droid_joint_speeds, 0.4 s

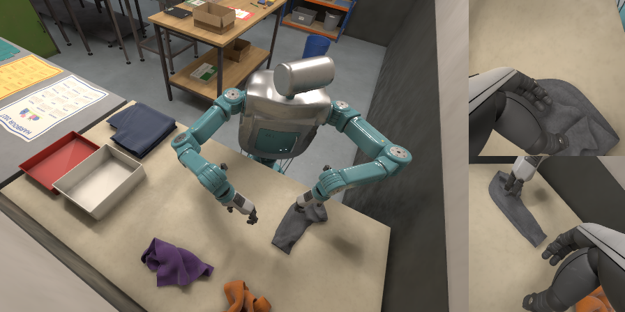R joints 92 36 -51 84 92 -86 -28, 601 -158 931, 0 0 -100, 32 95 0, 60, tips 15 9 125, 21 84 126, 4 84 125. L joints 112 32 -92 101 97 -84 -15, 501 134 861, -6 50 -86, -11 86 51, 49, tips 15 -15 125, 21 -79 125, 4 -79 125. Torso joints 155. Base. Camera 928 -207 1684, -62 0 -79, -9 99 7

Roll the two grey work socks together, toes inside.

[0.00, 0.00, 0.00, 0.00, 0.00, 0.00, 0.00, 0.37, 0.000, 0.000, 0.000, 0.000, 0.000, 0.000, 0.000, 0.000, 0.000, -0.08, 0.32, 0.17, 0.16, 0.12, 0.30, -0.16, 0.38, 0.000, 0.014, 0.000, 0.000, -0.012, 0.000, 0.000, -0.011, 0.000, 0.000, 0.000, 0.000, 0.000]
